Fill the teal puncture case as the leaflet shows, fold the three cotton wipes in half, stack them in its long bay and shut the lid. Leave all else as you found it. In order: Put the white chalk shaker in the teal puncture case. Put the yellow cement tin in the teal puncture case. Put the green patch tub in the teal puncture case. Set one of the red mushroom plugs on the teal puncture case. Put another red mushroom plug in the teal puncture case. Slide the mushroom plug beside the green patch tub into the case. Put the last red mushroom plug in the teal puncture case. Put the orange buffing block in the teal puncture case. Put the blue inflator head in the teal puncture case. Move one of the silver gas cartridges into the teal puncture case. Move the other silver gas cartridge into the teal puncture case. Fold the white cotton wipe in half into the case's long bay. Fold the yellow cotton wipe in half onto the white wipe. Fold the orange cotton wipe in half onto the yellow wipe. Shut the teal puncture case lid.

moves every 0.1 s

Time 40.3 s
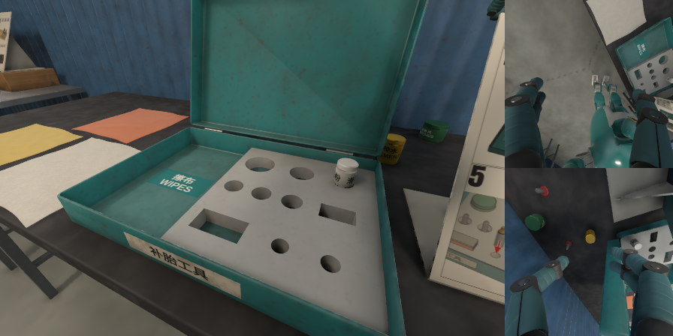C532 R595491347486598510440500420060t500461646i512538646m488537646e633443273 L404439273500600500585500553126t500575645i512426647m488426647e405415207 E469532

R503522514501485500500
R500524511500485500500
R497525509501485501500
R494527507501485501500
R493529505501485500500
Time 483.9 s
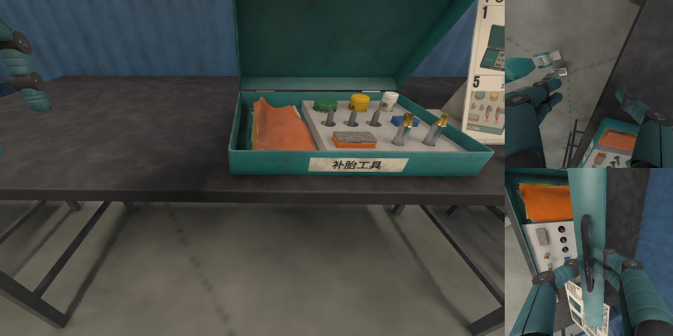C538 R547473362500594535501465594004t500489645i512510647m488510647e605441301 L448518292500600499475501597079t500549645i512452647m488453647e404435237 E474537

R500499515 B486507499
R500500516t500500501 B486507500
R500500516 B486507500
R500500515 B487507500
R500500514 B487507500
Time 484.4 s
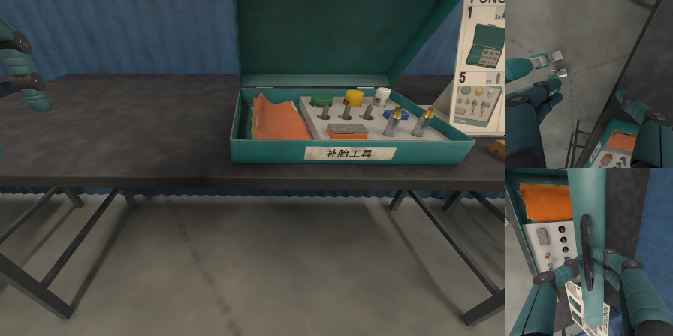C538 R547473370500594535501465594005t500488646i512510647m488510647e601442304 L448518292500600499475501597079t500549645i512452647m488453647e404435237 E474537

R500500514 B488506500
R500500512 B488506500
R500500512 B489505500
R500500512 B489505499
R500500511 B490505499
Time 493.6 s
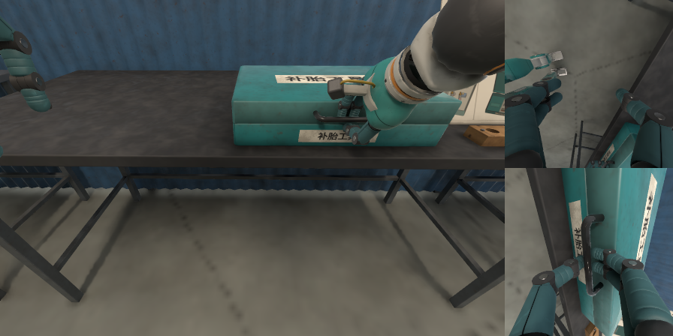C538 R547542340500568573500427568007t500488645i512511647m488511646e615471298 L448518292500600499475501597082t500550645i512451647m488451647e404435237 E474537

R500500498t500487500m500518499 Lt500518501i500480500m500480500
R500499498i500513500m500518500 Lt500520501i500481501m500481501
R500499499i500510500m500515500 Li500484499m500484499
R500500499i500508500m500511501 Lt500509499
Ri500506500
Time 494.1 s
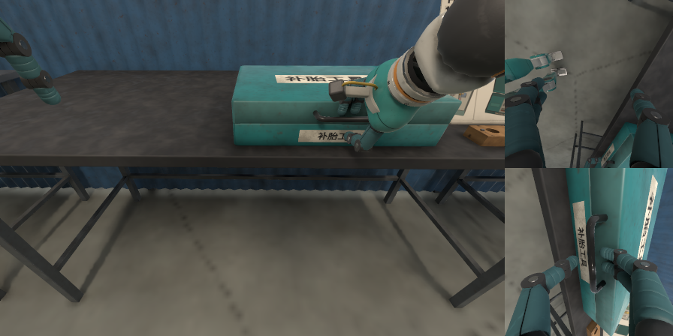C538 R546542338499568573500427568032t500476645i512524646m488526645e615471298 L448518292500600499475501597126t500573646i512427647m488427646e404435237 E474537

R500499500m500507502
R500499499 Lm500499500
R500499499i500502500m500505502
R500499499i500499500m500503502
R500496499i500496500m500502502
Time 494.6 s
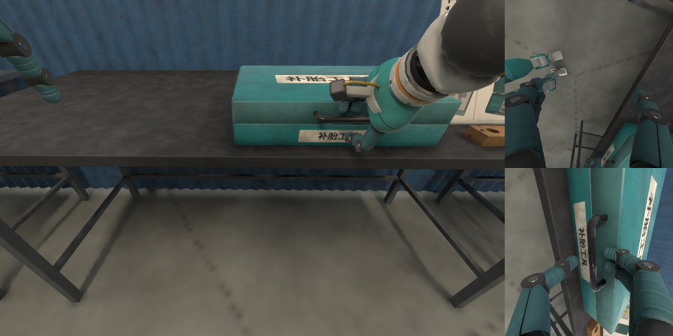C538 R546542337500568573500427568035t500476645i512527646m488528647e615472298 L448518292500600499475501597126t500575645i512426646m488426646e404435237 E474537

R501493500m500501501
R501492499m500499501
R500493498m500499501
R500494494499500500500m500496500
R500496489498500500500m500495499
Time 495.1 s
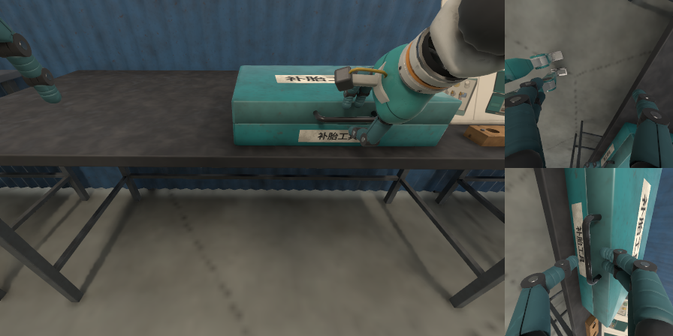C538 R547538335500569572500428569032t500476645i512523646m488526648e616469297 L448518292500600499475501597126t500575645i512426646m488426646e404435237 E474537

R500496484496500500500
R500496481495500500500
R500496485495500499500
R500497490495500499500
R499496492495500500500e506510495
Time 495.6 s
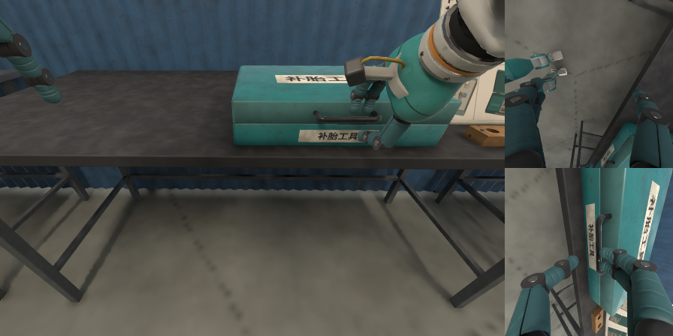C538 R546536327500575566500434575030t500476645i512523646m488523647e617467297 L448518292500600499475501597126t500575645i512426646m488426646e404435237 E474537

R501495493495500500500t500495501i500504501m500504500e512526488
R504494492493500500500t500487501i500513501m500513500e514529484
R504490492491500500500t500479500i500521500m500521500e510514488
R503488492490500500500t500474500i500526500m500526500e506497494
R503489493490500500500t500472499i500528499m500528499
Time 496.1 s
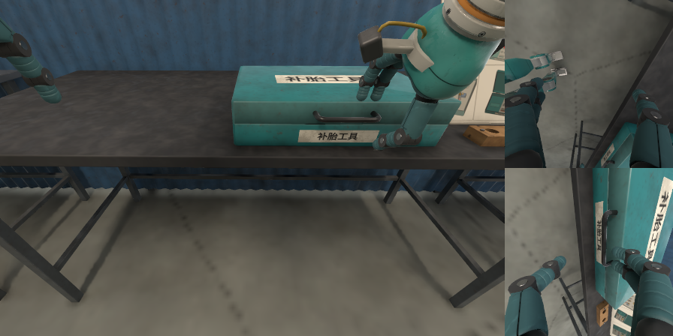C538 R548532323500585553500447585076t500453646i512546647m488546647e622475291 L448518292500600499475501597126t500575645i512426646m488426646e404435237 E474537

R503488493490500500500t500473500i500527500m500528500
R503488493489500500500t500479500i500521500m500521500
R504487494489500500500i500515499m500515499
R504486495489501500500t500492499
R504485495489500500500t500496499
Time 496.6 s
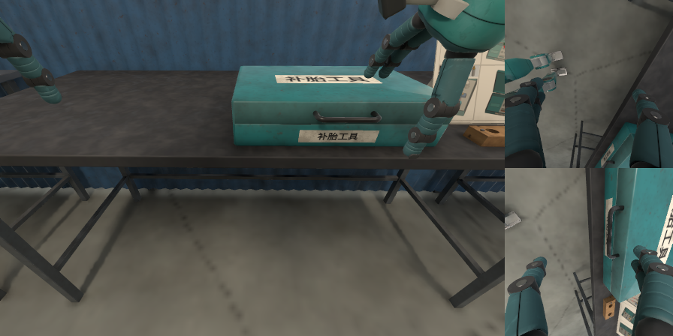C538 R550525319500594535500465594126t500426646i512573646m488573647e624466290 L448518292500600499475501597126t500575645i512426646m488426646e404435237 E474537

R504484495489500500500
R504484496490500500500i500501500
R503484496490500500500
R504484496489500500500
R504484496489500500500
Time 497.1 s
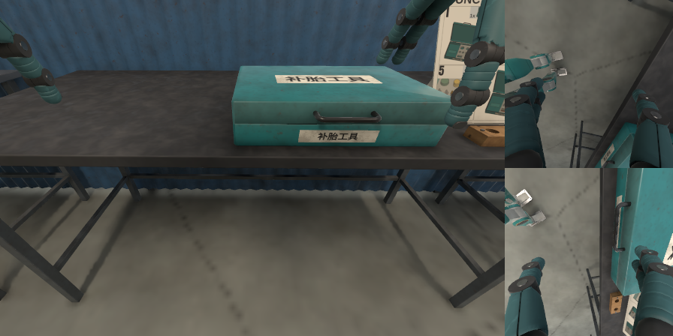C538 R552516316500599516500484599126t500424645i512574646m488574646e625459289 L448518292500600499475501597126t500575645i512426646m488426646e404435237 E474537

R503488497492500500500
R502492498495500500500
R501496499
hold
hold
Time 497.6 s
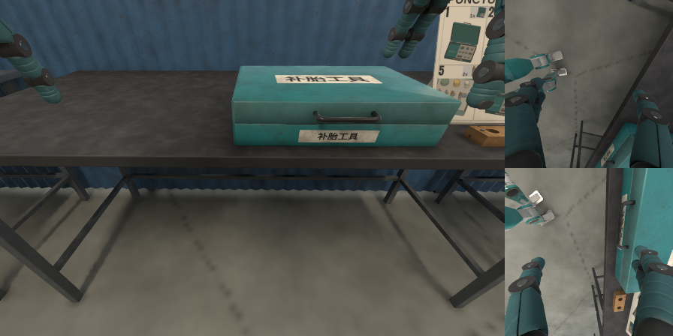C538 R553513315500600509500491600126t500424645i512574646m488574646e625458289 L448518292500600499475501597126t500575645i512426646m488426646e404435237 E474537

hold
hold
hold
hold
hold
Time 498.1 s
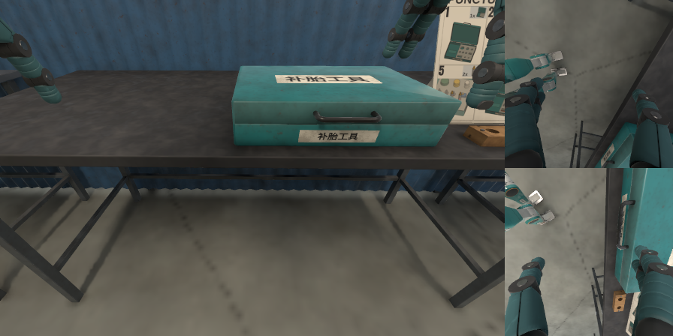C538 R553513315500600509500491600126t500424645i512574646m488574646e625458289 L448518292500600499475501597126t500575645i512426646m488426646e404435237 E474537

done
